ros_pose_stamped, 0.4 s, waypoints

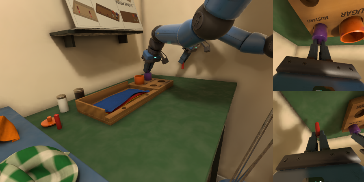R 495 -329 119, 52 -4 -85, 8 100 0, 13. L 636 -160 88, 51 -23 -83, 42 91 0, 12. Base. Camera 170 531 249, 59 -74 -33, -79 -61 -6
right_pose: {position: {x: 0.4950, y: -0.3287, z: 0.1187}, orientation: {x: 0.040, y: 0.961, z: -0.012, w: 0.272}}
right_gripper: {position: 0.0126}
left_pose: {position: {x: 0.6362, y: -0.1598, z: 0.0876}, orientation: {x: 0.204, y: 0.934, z: -0.061, w: 0.286}}
left_gripper: {position: 0.0124}
base: {forward: 0.0000, left: 0.0000, turn_left: 0.000}

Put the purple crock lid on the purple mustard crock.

right_pose: {position: {x: 0.4980, y: -0.3299, z: 0.1170}, orientation: {x: 0.040, y: 0.962, z: -0.011, w: 0.271}}
right_gripper: {position: 0.0076}
left_pose: {position: {x: 0.6356, y: -0.1597, z: 0.0809}, orientation: {x: 0.205, y: 0.937, z: -0.059, w: 0.277}}
left_gripper: {position: 0.0077}
